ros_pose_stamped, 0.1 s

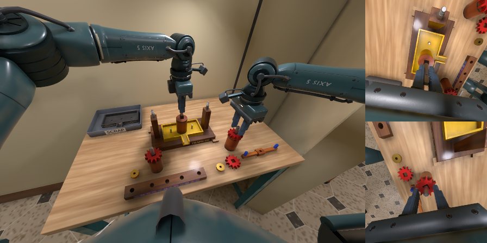R 422 -234 115, 0 0 -100, 98 18 0, 34. L 504 -27 159, 0 0 -100, -98 -19 0, 11. Base. Head -4 42. Camera 113 -5 439, 74 -5 -67, -7 -100 0
right_pose: {position: {x: 0.4225, y: -0.2340, z: 0.1151}, orientation: {x: -0.639, y: -0.769, z: 0.000, w: 0.002}}
right_gripper: {position: 0.0340}
left_pose: {position: {x: 0.5045, y: -0.0270, z: 0.1588}, orientation: {x: 0.770, y: -0.637, z: 0.002, w: 0.000}}
left_gripper: {position: 0.0113}
base: {forward: 0.0000, left: 0.0000, turn_left: 0.000}
head: {pan: -0.066, tilt: 0.729}

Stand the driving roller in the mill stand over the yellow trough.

right_pose: {position: {x: 0.4225, y: -0.2340, z: 0.1111}, orientation: {x: -0.639, y: -0.769, z: 0.000, w: 0.003}}
left_pose: {position: {x: 0.5044, y: -0.0271, z: 0.1566}, orientation: {x: 0.770, y: -0.638, z: 0.002, w: 0.000}}
left_gripper: {position: 0.0067}
base: {forward: 0.0000, left: -0.0001, turn_left: 0.000}
